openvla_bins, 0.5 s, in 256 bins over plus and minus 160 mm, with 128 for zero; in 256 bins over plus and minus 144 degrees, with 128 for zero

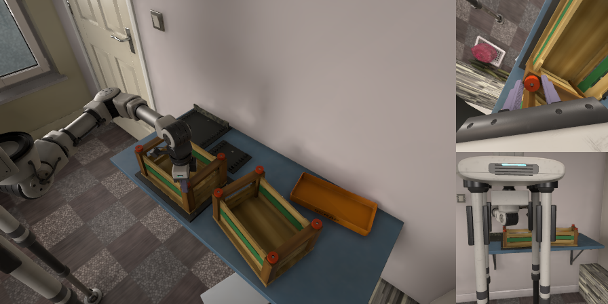R -144 108 906, 0 71 70, -2 -70 71, 38. Base. Camera 873, 1 -71 -70

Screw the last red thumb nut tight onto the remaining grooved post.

128 128 128 128 94 94 0 128 128 128
